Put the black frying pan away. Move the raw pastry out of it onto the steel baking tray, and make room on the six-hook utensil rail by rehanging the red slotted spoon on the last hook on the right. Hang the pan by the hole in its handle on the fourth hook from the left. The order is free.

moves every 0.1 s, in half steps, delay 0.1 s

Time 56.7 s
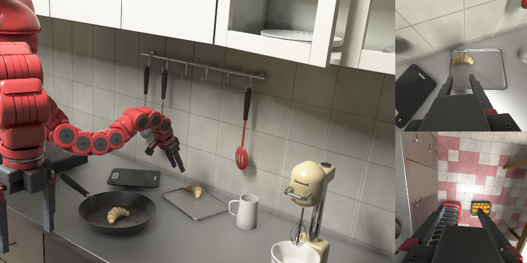C518 R434613425500600500442500419080e406550464 L492680666533587536569504428040e436633608

L398532418503488510500
L399532415503488513505
L399532415503486513500
L399532415503486513506
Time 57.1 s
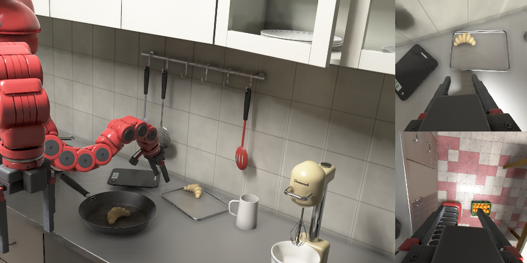C518 R434613425500600500442500419080e406550465 L479684654526588539572508432051e430639595

L398530418505486512500
L397532416503488513506e433532410
L400528417503488510500e438522403
L405528420503488510503e444512398
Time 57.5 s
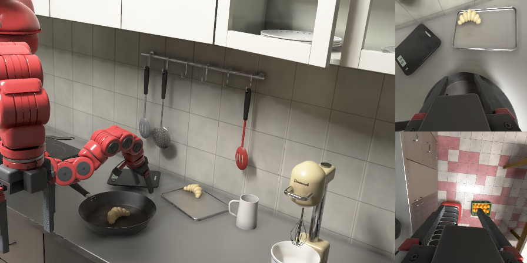C518 R434613425500600500442500419080e406550465 L463690640518589542576514437063e419645580

L413526429503488510500e454500400
L426522439502490509500e462496417
L442518455502492509500e469496440
L459510469
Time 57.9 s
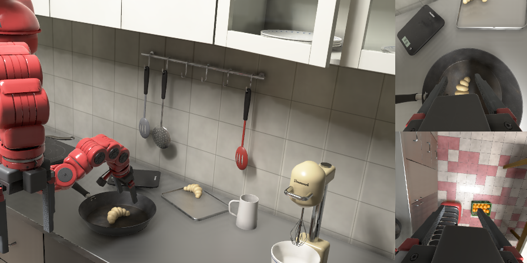C518 R434613425500600500442500419080e406550465 L450694629512589544579519442066e410646565

L476504484
hold
hold
hold
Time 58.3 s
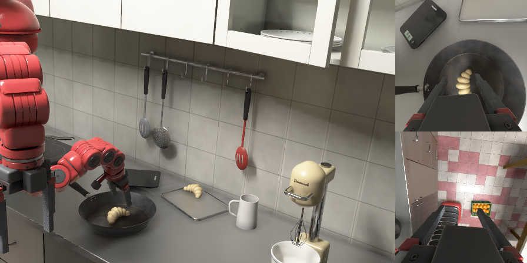C518 R434613425500600500442500419080e406550465 L446695626510589545580520443066e407646560

hold
hold
hold
L497500500
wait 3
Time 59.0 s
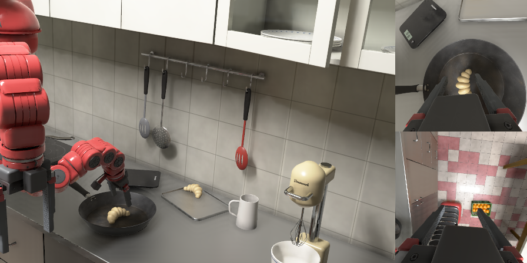C518 R434613425500600500442500419080e406550465 L446695626510589545580521443066e407646560

L493506495
L487514490
L480528485
L476540484
L480548485
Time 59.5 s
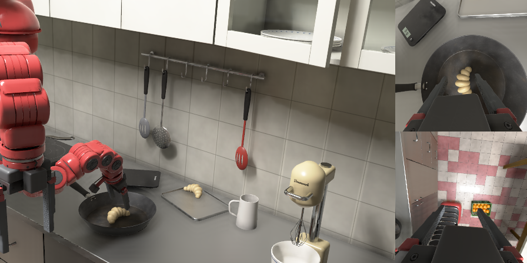C518 R434613425500600500442500419080e406550465 L444698624509589545580521443066e405647559

L488548492
L492544496
L496536498
L497524500
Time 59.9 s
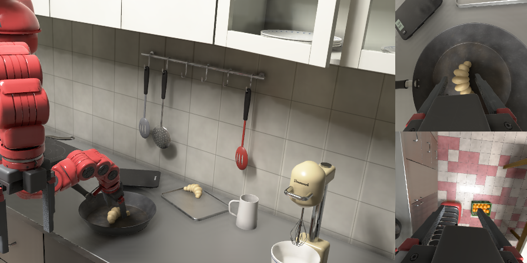C518 R434613425500600500442500419080e406550465 L442706623509589545580521443066e401649557

hold
hold
L497498500500500500497
hold
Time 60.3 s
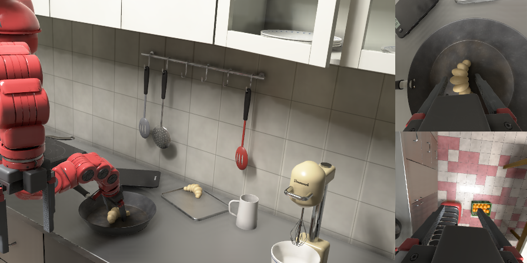C518 R434613425500600500442500419080e406550465 L442708623509589545580521443066e401650557

L497498500500500500497
hold
L498498501499500498497
hold
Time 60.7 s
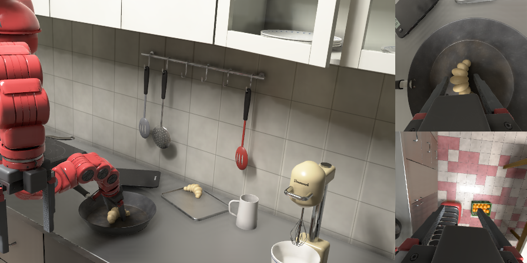C518 R434613425500600500442500419080e406550465 L442708623509589545580521443058e401650557

L498496501500500500497
hold
L497498500500500500497
hold
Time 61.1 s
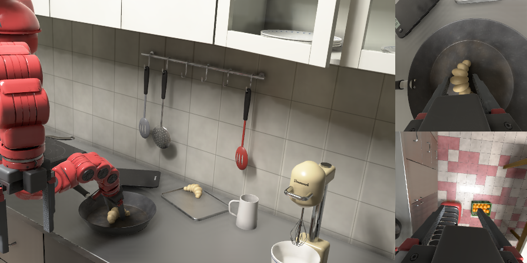C518 R434613425500600500442500419080e406550465 L442708623509589545580521443052e401650557

L497498500500500500497
hold
L498498501500500500497
hold
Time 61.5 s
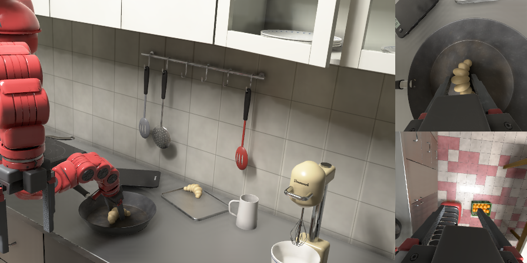C518 R434613425500600500442500419080e406550465 L442708623509589545580521443048e401650557

L498498501500500500497
hold
L497498500500500500497
hold
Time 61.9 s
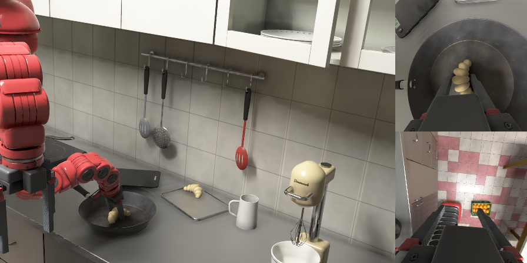C518 R434613425500600500442500419080e406550465 L442708623509589545579521443045e401650557

L497498500500500500497
hold
hold
L498498501500500500497
hold
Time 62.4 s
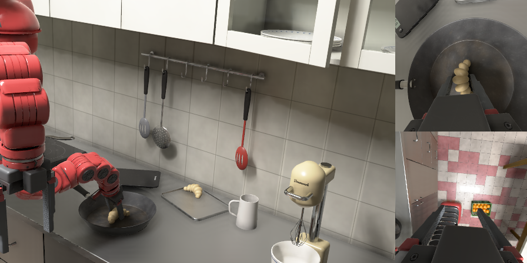C518 R434613425500600500442500419080e406550465 L442708623509589545579521443041e401650557

hold
L498498504499500498497
hold
hold
hold
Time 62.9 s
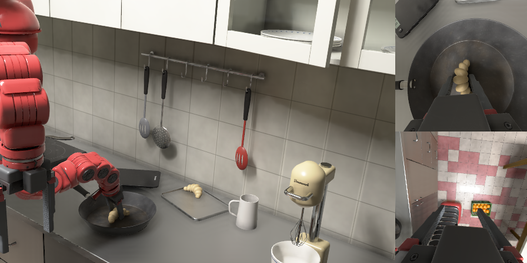C518 R434613425500600500442500419080e406550465 L442708623510589545580520443039e401650557

L497498500500500500497
hold
L498496501
L503488503
L507476505
L516456510
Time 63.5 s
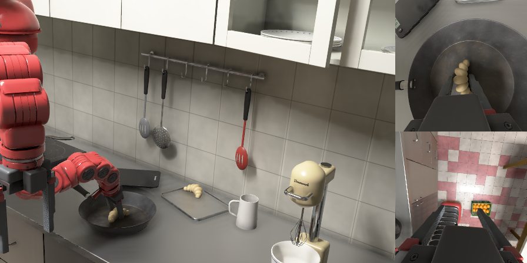C518 R434613425500600500442500419080e406550465 L442708623509589545580520443037e401650558

L526440515e537480511
L546428527502506499500
L566428533500512500500
L588438547500522500500
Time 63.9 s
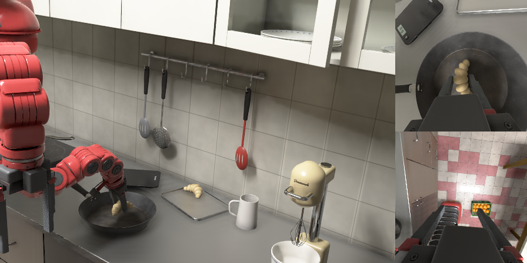C518 R434613425500600500442500419080e406551465 L448699626510589545579520442037e409647561

L603454552500530500500
L616470555500536500500
L620482554502540499500
L623490551500542497500
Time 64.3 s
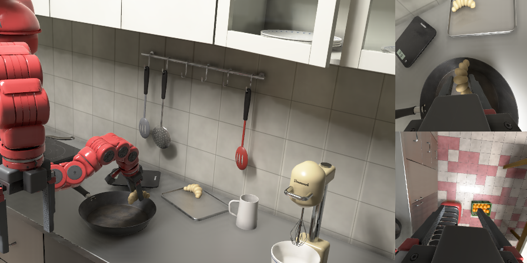C518 R434613425500600500442500419080e406551465 L462692633515589543570521432037e418645570

L625498547500544497500
L625502544500546497500
L625502544500546497500
L624502543500546497500
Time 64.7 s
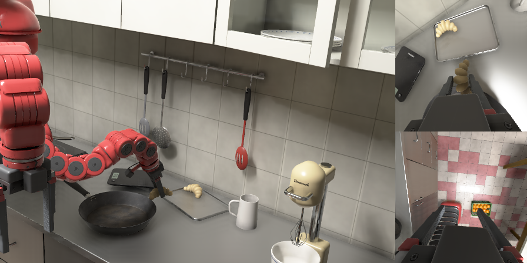C518 R434612425500600500442500419080e406551465 L482692641525589538552521417037e429642583

L624502540500544497500
L616504536500542497500
L605506533499538496500
L583514528499530496500
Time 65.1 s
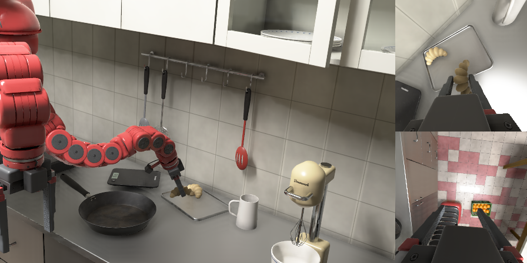C518 R434612425500600500442500419080e406551465 L503693648533589532531521407037e439637598

L561526520497522497500
L540536514499514498500
L526542510e520472549
L517550504499504498500e519478542
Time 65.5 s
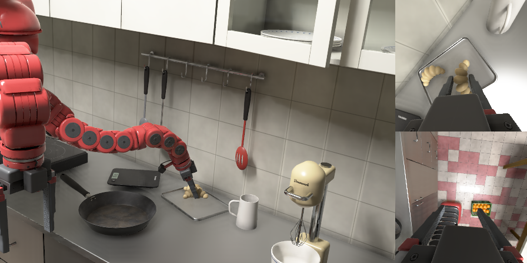C518 R434612425500600500442500419080e406551465 L515697653538589526518521404037e445631610

L514550504e522474539
L508546501
L504536502499500498523
hold
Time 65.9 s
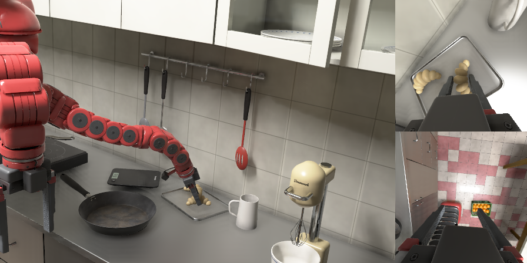C518 R434612425500600500442500419080e406550464 L518705654538589526516521404037e449627617

L497508500
hold
hold
L496496498
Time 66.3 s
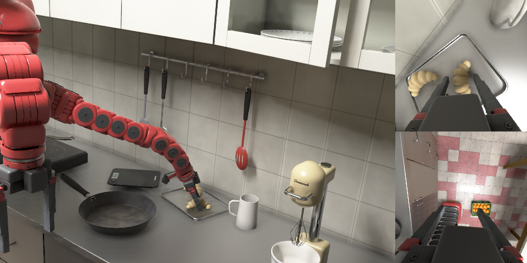C518 R434612425500600500442500419080e406550465 L519708654539589525516521403060e451624619

hold
hold
hold
hold
L493494498
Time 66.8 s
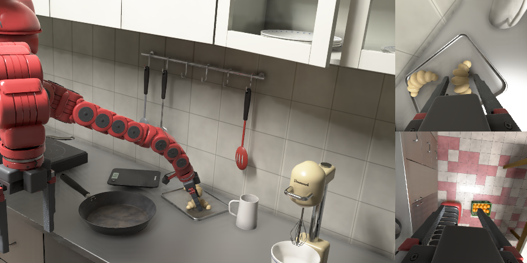C518 R434613425500600500442500419080e406550464 L519709654539589525516520403060e451624619

hold
L493494498
hold
hold
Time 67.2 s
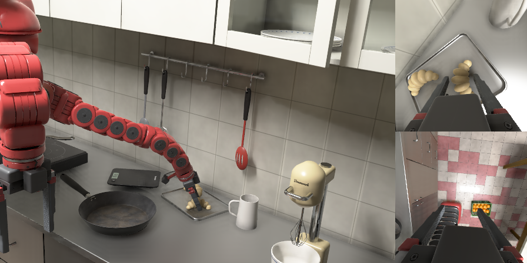C518 R434612425500600500442500419080e406550464 L518708654538589525516520403060e450625619

hold
L495486497
L493472495
L489450493e477516475
L484432490e476512465
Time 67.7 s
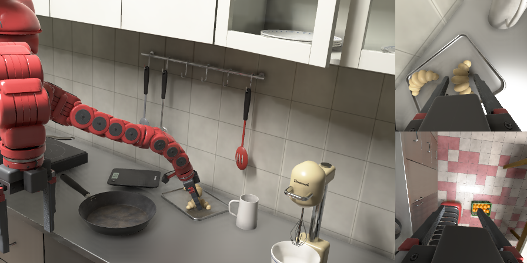C518 R435613425500600500442500419080e406550465 L518707654539589525516521403060e449626618

L467420486499496496500e464516444
L451414481500488490497e461514421
Re500498500 L430434478496480485500e453522399
L412460479493472479500e448530387
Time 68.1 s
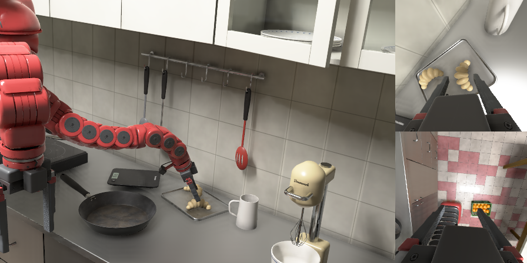C518 R434612425500600500442500419080e406551464 L514696651540588526518520404060e443630609

L396488477492466478497e446536384
L387502477492462475500
R496498501 L380510475492460475497
L377510474493460472500
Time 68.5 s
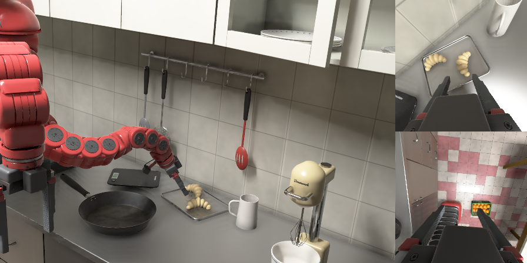C518 R434613425500600500442500419080e406550465 L498691647547583530538511408051e432636586

L377510474493460472497e429526398
L379510473493460472500e422528406
R497498500 L381510472492460475497e420526413
L381510472494460474500e413528416
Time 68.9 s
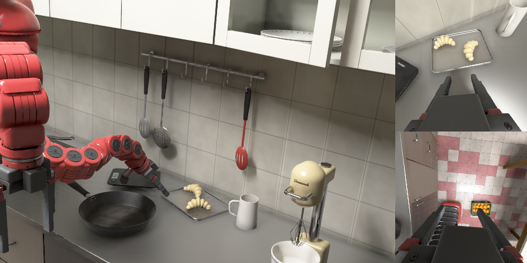C518 R434612425500600500442500419080e406550465 L481692644552577536556501417048e423639574

L382506473493462472497e412522422
L380506474494460471500e408522423
L381506472493462472497e402520425
R496498501 L382508470493460472500
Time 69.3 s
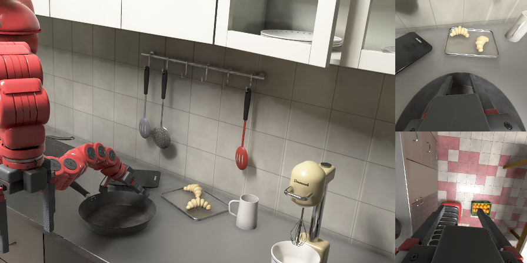C518 R434612425500600500442500419080e406550465 L459694639555570545573486433039e405644559

L383504475493460472497
L382506473491460471500
L382508473491460471497
L380508475493460470500
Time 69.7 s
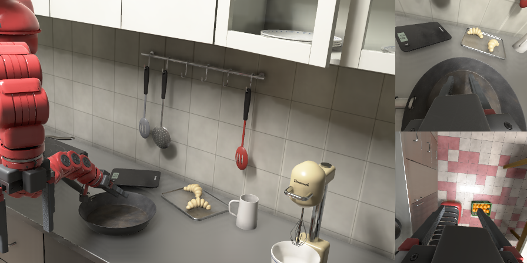C518 R434612425500600500442500419080e406550465 L443695635555565553581473449036e394644551

L384506476494462471497
L390508477494464474500
L403508479494468477497
L423504486495474481500
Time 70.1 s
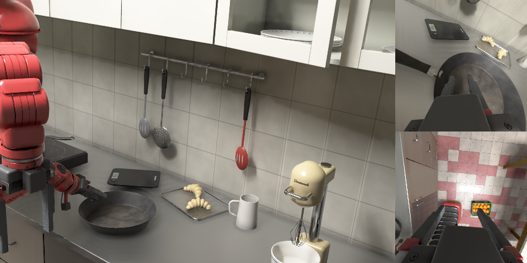C518 R434612425500600500442500419080e406550465 L424696631553558562585458467030e381646540

R498498501 L443504488496482485497
L458500493497486490500e488512476
L462504492498488491500e488512479
L465506492496490493500e469506481
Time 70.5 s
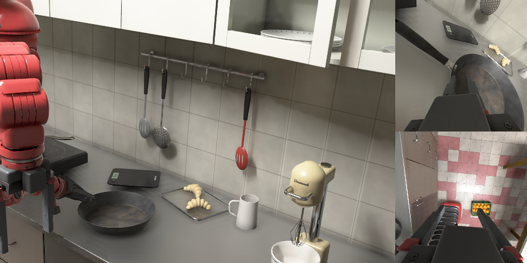C518 R434613425500600500442500419080e406550465 L414697628550555567584449479024e376649534

L465508492496490493500e440500487
L474508493e437496495
L482508494496496498497e459496500
Le484498500
